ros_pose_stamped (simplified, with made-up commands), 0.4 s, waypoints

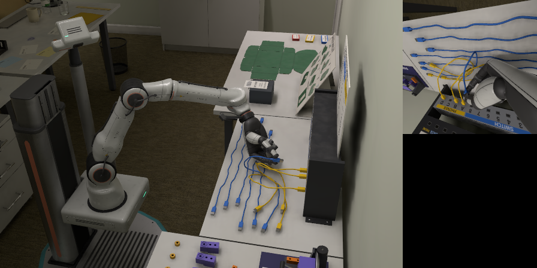R 753 81 94, 76 -64 -1, -1 0 -100, 0, tips 22 53 176, 24 80 178, 9 64 89, -14 61 79, -31 60 72. Base. Camera 867 -1349 1144, -22 80 -55, 97 25 -3
pose: {position: {x: 0.7531, y: 0.0810, z: 0.0938}, orientation: {x: -0.300, y: 0.643, z: -0.640, w: 0.296}}
gripper: {position: 0.0000}
thumb: {thumb_x: 0.0219, thumb_y: 0.0532, thumb_z: 0.1761}
index: {index_x: 0.0237, index_y: 0.0802, index_z: 0.1783}
middle: {middle_x: 0.0093, middle_y: 0.0638, middle_z: 0.0888}
ring: {ring_x: -0.0141, ring_y: 0.0607, ring_z: 0.0793}
little: {little_x: -0.0311, little_y: 0.0597, little_z: 0.0720}
base: {forward: 0.0000, left: 0.0000, turn_left: 0.000}

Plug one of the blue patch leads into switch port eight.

pose: {position: {x: 0.7545, y: 0.0803, z: 0.0924}, orientation: {x: -0.302, y: 0.641, z: -0.640, w: 0.298}}
thumb: {thumb_x: 0.0239, thumb_y: 0.0642, thumb_z: 0.1726}
index: {index_x: 0.0242, index_y: 0.0687, index_z: 0.1743}
middle: {middle_x: 0.0093, middle_y: 0.0636, middle_z: 0.0887}
ring: {ring_x: -0.0147, ring_y: 0.0603, ring_z: 0.0797}
little: {little_x: -0.0304, little_y: 0.0594, little_z: 0.0723}
base: {forward: 0.0003, left: 0.0003, turn_left: 0.000}
